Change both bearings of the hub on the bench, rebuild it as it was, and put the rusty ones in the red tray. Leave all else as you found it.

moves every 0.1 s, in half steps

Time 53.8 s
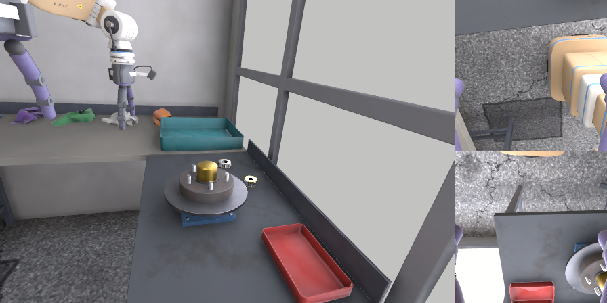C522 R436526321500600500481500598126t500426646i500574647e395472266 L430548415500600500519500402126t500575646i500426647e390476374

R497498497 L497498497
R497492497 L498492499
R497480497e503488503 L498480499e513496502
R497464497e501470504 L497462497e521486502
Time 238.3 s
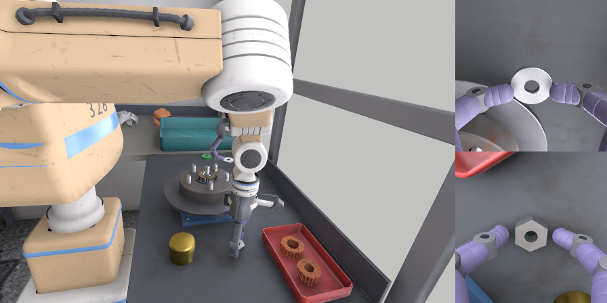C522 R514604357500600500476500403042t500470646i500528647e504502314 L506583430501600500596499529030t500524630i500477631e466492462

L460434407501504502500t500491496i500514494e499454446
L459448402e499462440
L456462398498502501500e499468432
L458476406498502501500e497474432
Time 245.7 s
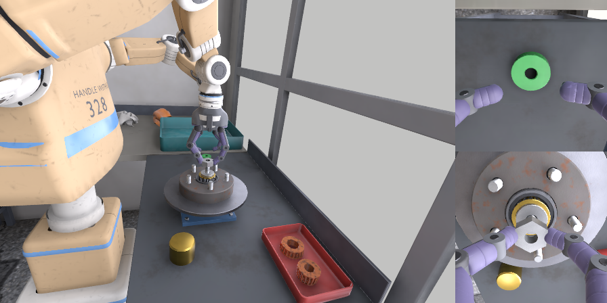C522 R492568395500600500600500504023t500480645i500519646e484472344 L484600484500600500595500530049t500533631i500467631e442499501

R499518498 L499540498
R497518497e504510505 L499540498e508538498
R497516497 L499530498e506534498
L498514499
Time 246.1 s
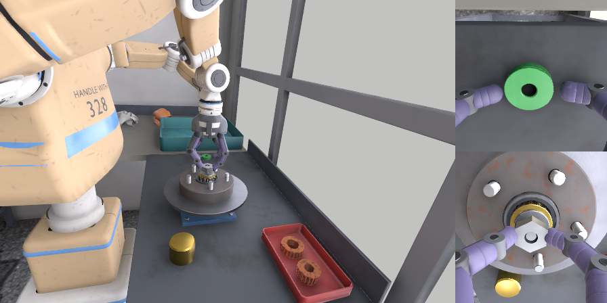C522 R491572395500600500600500504023t500480645i500520646e484474345 L484608484500600500595500530049t500533630i500467631e443506501

L498502499
hold
Li500500501
R499500496500508500500
R499500496500548500500
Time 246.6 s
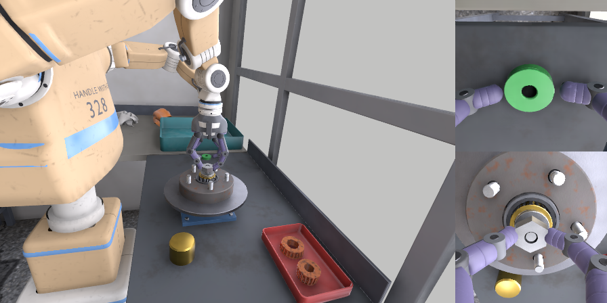C522 R491572395500600500600500503023t500480645i500519646e485475346 L484608484500600500595500530049t500533630i500468631e443506501

R501500496500592500500
R501500496500618500500
R501500496500624500500
R501500496500622500500
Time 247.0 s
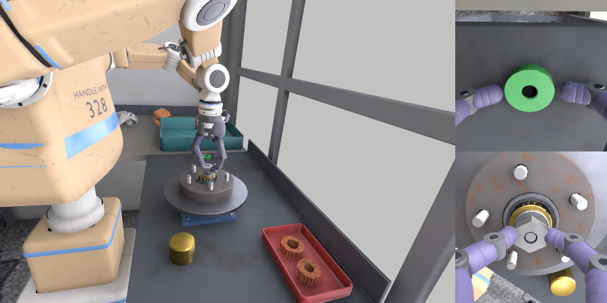C522 R492572395500600500576500436023t500480645i500519646e488479345 L484608484500600500595500530049t500533630i500468631e443506501

R501500496500622500500
R501500496500622500500 Lt500500501
R500500494500622500500e509520502
R500500494500624500500e505512503 Li500499502
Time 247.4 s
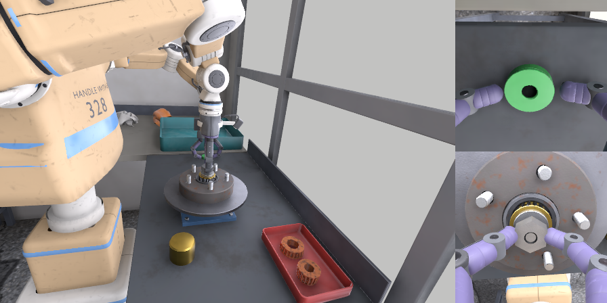C522 R492572395500600500501500400023t500480645i500519646e490484344 L484608485500600500595500530049t500533631i500468631e443506501

R500500494500624500500e499502504
R500500494500622500500 L498500499502500499500
R500500494500624500500e499502502 Lt500501500
R500500494500624500500e499500502
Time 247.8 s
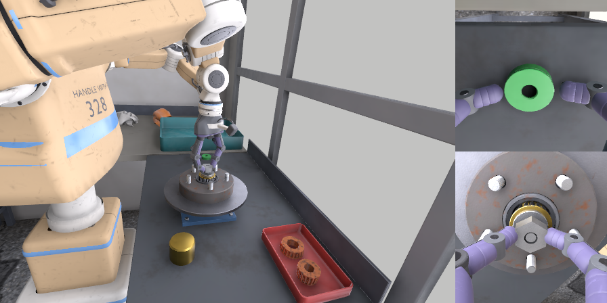C522 R491572395500600501425500434023t500480645i500519646e491484344 L484608485500600500595500530049t500533631i500468631e443506500

R500500494498624501500e499500502
R500500494498626501500e499504504
R500500494500622500500e499500502
R498500494499622498500e499500502 Li500499501
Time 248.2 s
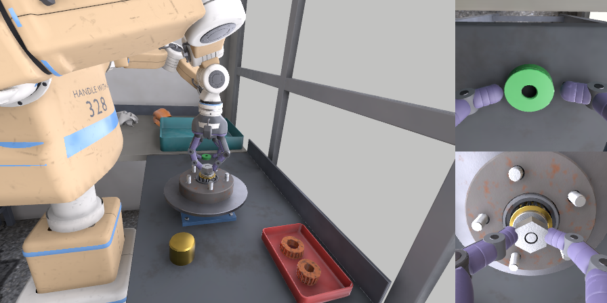C522 R491573395500600500401500514023t500480645i500520646e491484344 L484608485500600500595500531049t500533631i500468631e443506500

R498500494500622500500e499500502
R498500494500622500500
R498500494500622500500e499504504
R498500494498624501500e499504504
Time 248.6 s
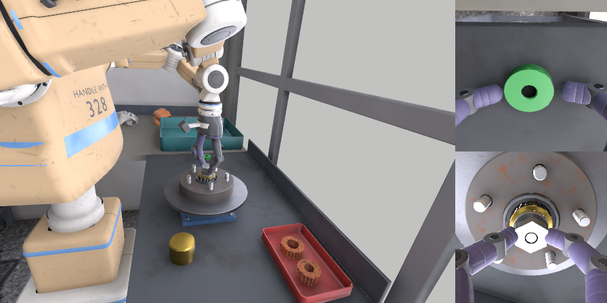C522 R491573395500600501437500578023t500480645i500520646e491484344 L484608485500600500595500531049t500533631i500467631e443506500

R498500494498622501500e497500505
R498500494500624500500e499502502
R498500494500622500500e501504502
R499500496500622500500
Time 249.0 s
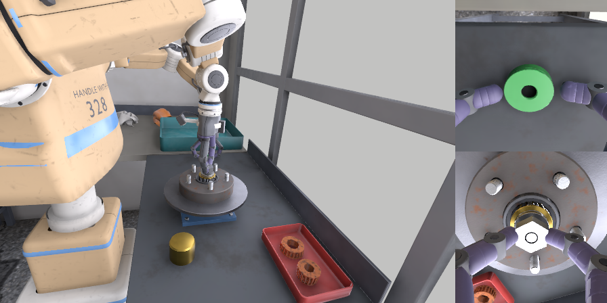C522 R491573395500600500529500596023t500480645i500520646e491484344 L484608485500600500595500531049t500533631i500467631e443506500

R499500496500614500500e501508504
R499500496500576500500
Lt500499500
hold
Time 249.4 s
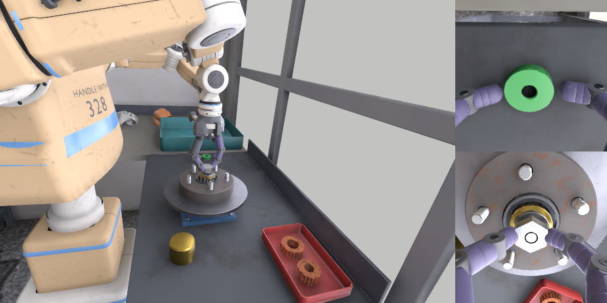C522 R491573395500600500574500567023t500480645i500520646e491485344 L484608485500600500595500531049t500533631i500467631e443506500

R498500494500502500500
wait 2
R499498496t500523490i500466483 Lt500501500
Rt500508497i500487496
Rt500499500i500501500
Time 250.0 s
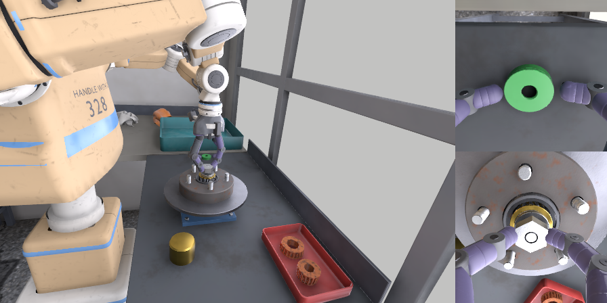C522 R491573395500600500574500567025t500479645i500520646e491485344 L484608485500600500595500531049t500533631i500467631e443506500

R498498494500492500500t500497500i500503500 Li500499502
R499500496500452500500t500495500i500504500
R499500496500406500500t500492500i500507500e489480505
R498498499500384500500t500494501i500507500
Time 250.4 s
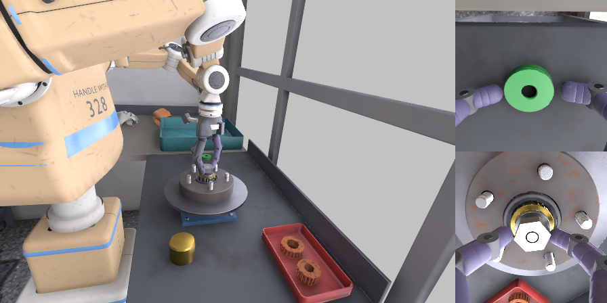C522 R492573395500600500539500592037t500473645i500526647e490483344 L484608485500600500595500530049t500533631i500467631e443506500

R498496499500378500500i500505500
R498498499500376500500i500502500e483474507
R499498496500378500500
R499498496500380500500
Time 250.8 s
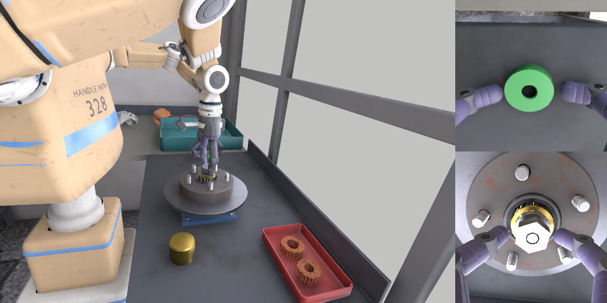C522 R492573395500600500455500589042t500471646i500529647e487478345 L484608485500600500595500531049t500533631i500468631e443506500

R497498497500378500500
R498496499500376500500
R498496499501378502500e496498501
R499498498501380502500e504506499
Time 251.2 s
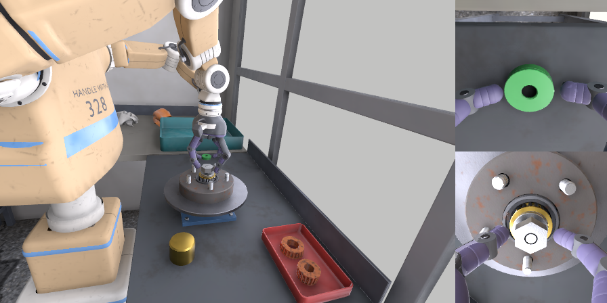C522 R491573395500600500403500523042t500471646i500529647e484474346 L484608485500600500595500531049t500533631i500468631e443506500

R499498496500378500500e502504499
R499498498502376499500e501502502
R498498499502378499500e501504502
R499498498500378500500e501502502
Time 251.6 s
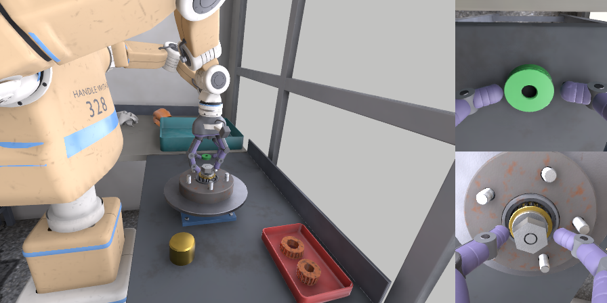C522 R491573395500600500419500441042t500471646i500529647e485475346 L484608485500600500595500531049t500533631i500468631e443506500

R499498496500376500500e499500502
R497498497500376500500e501502502
R497498497502376499500e500502500
R499496498502376499500e500502500
